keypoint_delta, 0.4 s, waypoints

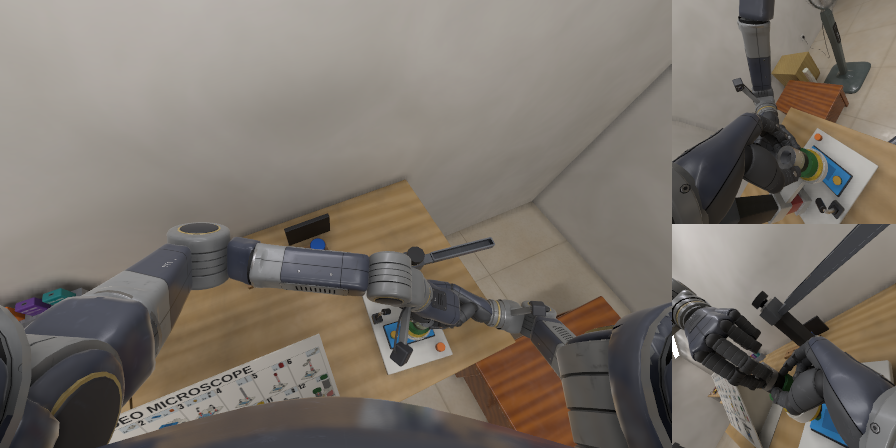R 203 673 148, -89 7 -45, -45 -3 89, 11, tips 15 27 124, 15 62 124, 7 43 70, -10 41 62, -21 39 57. L 189 639 137, 0 100 7, -99 -1 11, 27, tips 20 -21 124, 23 -64 124, 6 -63 124, -9 -40 59, -21 -39 53. Base. Head 0 60. Camera 854, 0 87 49, 100 0 0

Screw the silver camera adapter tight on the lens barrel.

R496502499496500508506500489t499507499i500497500m500500500r500500499l500500500 L501500501518500509482501490t495470490i499511497m500510496r499499498l500499499 B500500500 E500500
